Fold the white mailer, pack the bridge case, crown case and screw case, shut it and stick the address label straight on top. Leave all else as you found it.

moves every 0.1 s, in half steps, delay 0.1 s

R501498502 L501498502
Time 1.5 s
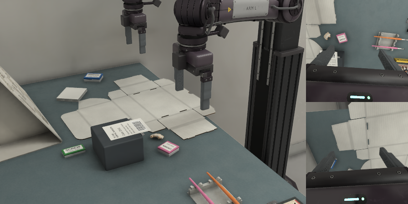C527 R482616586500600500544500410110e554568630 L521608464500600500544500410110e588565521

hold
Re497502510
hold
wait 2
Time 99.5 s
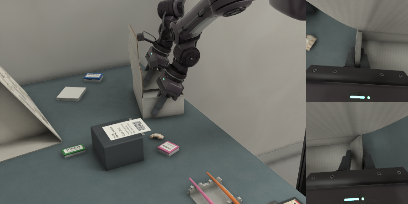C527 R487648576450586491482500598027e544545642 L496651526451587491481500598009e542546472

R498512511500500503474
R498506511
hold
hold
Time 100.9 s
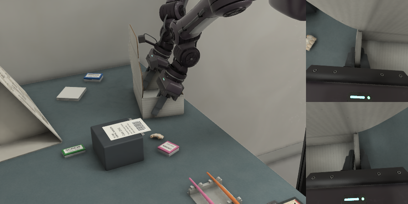C527 R487650578450586491481499598014e545545643 L496651526451587491481500598009e542546472

hold
hold
R499502496500500503500
hold
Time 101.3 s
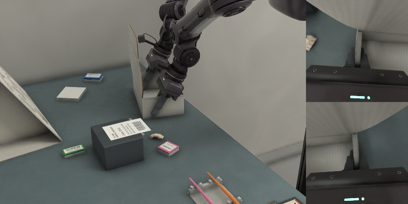C527 R486650578450586491482500598009e545545643 L496651526451587491481500598009e542546472

R499502498502502503497
R500500503505504504506
R499506506508504504500
R498514504
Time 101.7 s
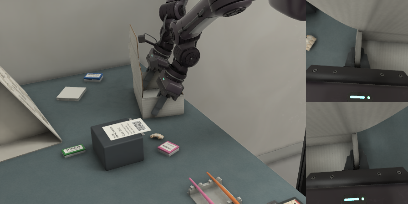C527 R487650579450586493483498598010e545545643 L496651526451587491482500598009e542546472

R498524504
R498532504504504505500
R498540504
R498546504504502505500
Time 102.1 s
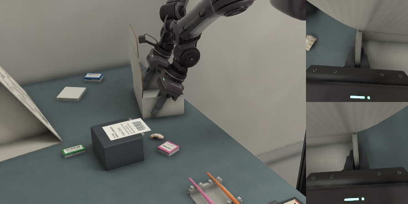C527 R487650579449586494484497599011e544546642 L496651526451587491482500598009e542546473

R498546504
hold
hold
hold
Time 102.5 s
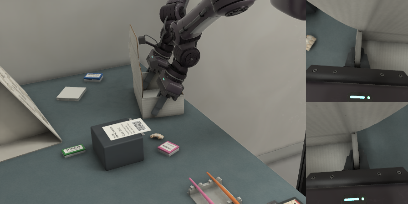C527 R487651579449586494484497599010e544546642 L496651526451587491482500598009e542546473

R496542505503502508510
R496542505504502509514
R495542506
R495540506504504509500 L502516499
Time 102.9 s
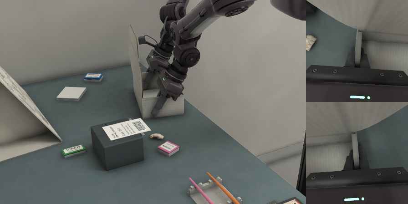C527 R487651579450587495484496599024e544546641 L496651526451587491482500598009e542546473

R494526502500502510500 L500510500
R496514498496498511500 L500504500498502504515
R496500495493496510500 L498500501
R497490492492496509500 L500496500
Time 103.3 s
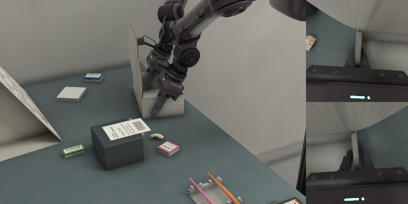C527 R487651579452588494483498599024e544546642 L496651526451587491482500598009e542546473

R498490494 L503494500501500504500
hold
hold
hold
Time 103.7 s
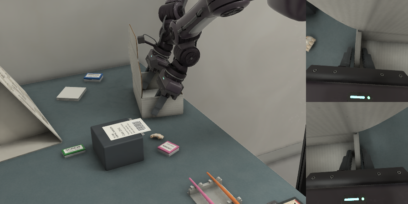C527 R486650578450586491482500598024e545545643 L496650527450586491482500598024e542546472

hold
hold
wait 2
R503500500 L502500499
hold
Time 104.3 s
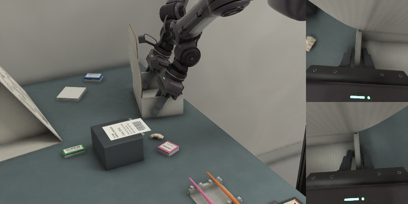C527 R486650578449586491482500598024e546545644 L496650527449586491482500598024e542546472

R503502500
hold
hold
R528462504501500494500e507478512 L528460504501500494500
R556422511503500488500e519458529 L556420511503500488500
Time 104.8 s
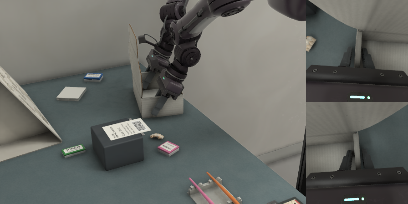C527 R489647579451587491482500598024e547543645 L498647527451587491482500598024e542544471

R572406514505500479500 L575406514505500479500
R582414517507498470540 L582414507505500469540
R568440525511494454540 L561442478506504454540
R552466534516486444540 L535470447507510442540
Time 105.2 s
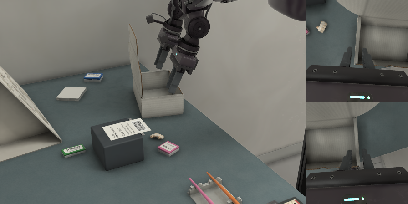C527 R504630583472596495480500598024e550535650 L513630527472596495484500599024e543536463

R546480538518470450540 L523484423508522450540
R548482542514450465534 L523488413504536465540
R556482546507434482500 L518492407501550482534e528474437
R561480549502422493500 L508496402500558493500
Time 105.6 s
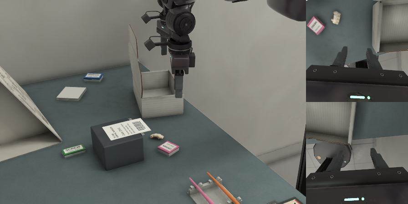C527 R514626592499600500447500585071e551531651 L516628509499600500509500600061e548532448

R560480550502418499500 L490500403499560498500
R556482548500416500500 L474508405500558500500
R552482546500416500500 L467526412500554500500
R553482545502418499500 L470544423500548500500
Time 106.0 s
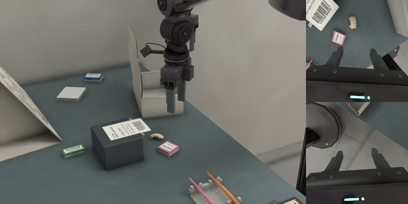C527 R527622603499600500407499537071e566530661 L512630489500600500551500586066e554528438

R551484542502424499500 L476556441500538500500
R545486537500434500500 L485558456500526500500
R532488526500452500500 L493546473500518503500
R520492517502468499500 L495530484500510503500
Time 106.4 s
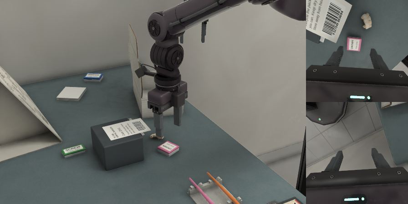C527 R536619611499600500401499489071e580531666 L507642479500600500568500573066e555533437

R510496507502484499500 L498514491500504500500
L500504497
hold
hold
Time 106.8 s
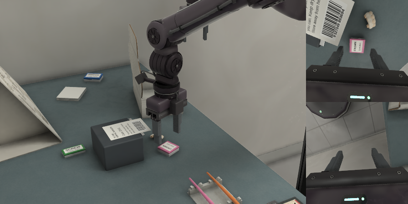C527 R537619612500600501402500482071e582531666 L507644478500600500570500572066e554533438

R504498499
hold
hold
L503496500
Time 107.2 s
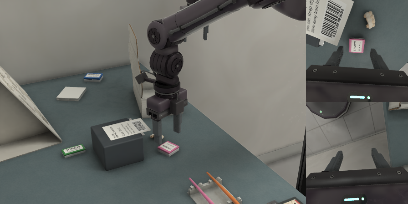C527 R537619612500600501402500482071e582531666 L507644478500600500570500572066e554533438

hold
L503498498
hold
hold
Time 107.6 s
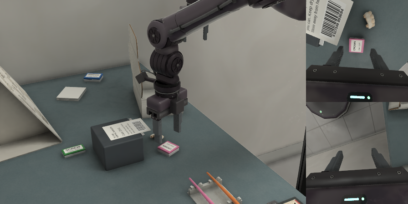C527 R537619612500600501402500482071e582531666 L507643478500600500570500572066e555533437

L500510497
L502524496500498500500
L502538496
L502544496500498500493
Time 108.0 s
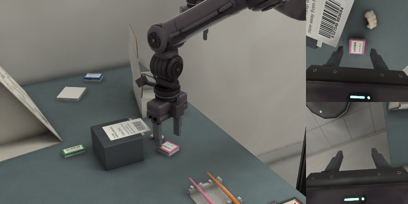C527 R537619612500600501402500482071e582531666 L507648477500600500569500572066e554536439

L503536498
L503522498
L502510499
hold
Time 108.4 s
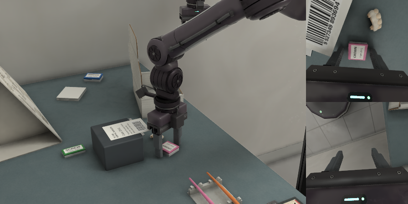C527 R537619612500600501402500482071e582531666 L507654477501600500569500573059e553540440

L503500500501500502494
hold
L503498498500500500493
hold
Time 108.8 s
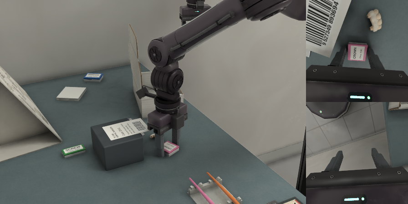C527 R537619612500600501402500482071e582531666 L507654477500600500569500573046e554540440

L502498499500500500493
hold
L502500499500500500493
hold
L503500498500500500493
hold
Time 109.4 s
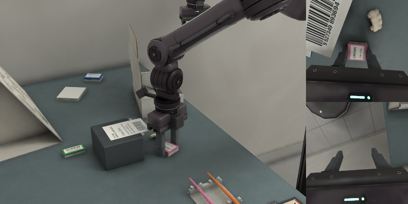C527 R537619612500600501402500482071e582531666 L507654477500600500569500573043e553540440

hold
L503484500
L502462503
L502434513500504500500e501458494
L506414525500510500500
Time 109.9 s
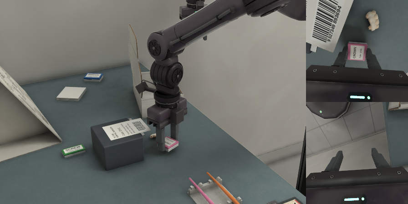C527 R537619612500600501402500482071e582531666 L507647479500600500570500572043e554535439

L509408546500516500500
L511416566500520500500
L514440587500528500500
R502500499 L513464602500534500500
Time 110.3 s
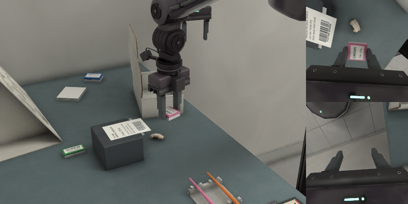C527 R537619612500600501402500482071e582531666 L509629492500600500580500560043e552526442

L514484614500538500500
L517494621500540500500
L517500621500538500500
L511500616500536500500
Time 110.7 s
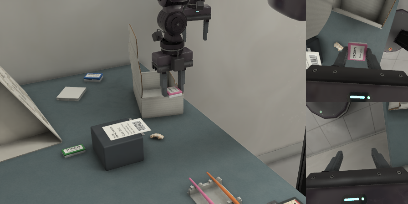C527 R537619612500600501402500482071e582531666 L512627519500600500594500534043e543526460

L495502601501530502500
L481504581501520502500
L474504552502510499500
L475502526
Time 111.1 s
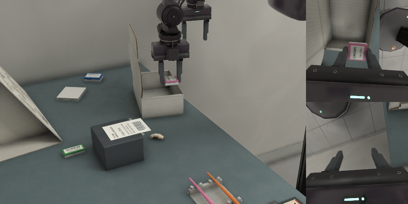C527 R537619612500600501402500482071e581531666 L509628537500600500598500518043e540527478

L487500509501500502500
hold
L503498498
hold
